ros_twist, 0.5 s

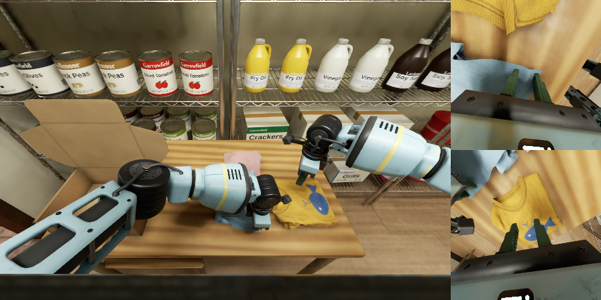R 477 -264 945, 1 0 -100, 90 -43 1, 33. L 376 -110 813, 1 1 -100, -100 1 -1, 30. Base. Head 0 44. Camera 104 0 1439, 72 0 -69, 0 -100 0

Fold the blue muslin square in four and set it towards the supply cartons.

right_twist: {linear: {x: 0.000, y: 0.000, z: 0.001}, angular: {x: 0.00, y: 0.00, z: 0.00}}
right_gripper: {position: 0.033}
left_twist: {linear: {x: -0.001, y: 0.001, z: 0.000}, angular: {x: -0.01, y: 0.01, z: 0.00}}
left_gripper: {position: 0.033}
cmd_vel: {linear: {x: 0.000, y: 0.000}, angular: {z: 0.000}}
head: {pan: 0.00, tilt: 0.00}
